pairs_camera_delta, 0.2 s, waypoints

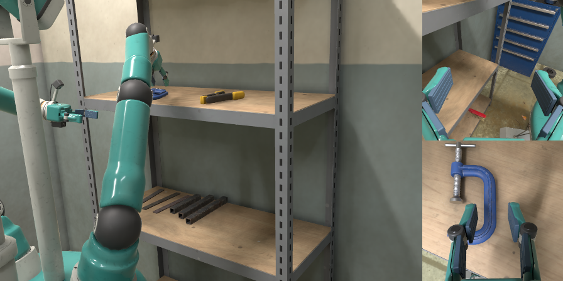R -184 -210 1478, 18 50 85, 98 2 -22, 40. L -388 -75 1337, 98 15 -16, -19 18 -97, 96. Camera 717, -4 -97 -25

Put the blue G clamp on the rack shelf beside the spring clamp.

R: position x=-4 y=-8 z=-42 rotation rx=-2.7 ry=-0.5 rz=+0.4 | L: position x=+0 y=+0 z=+0
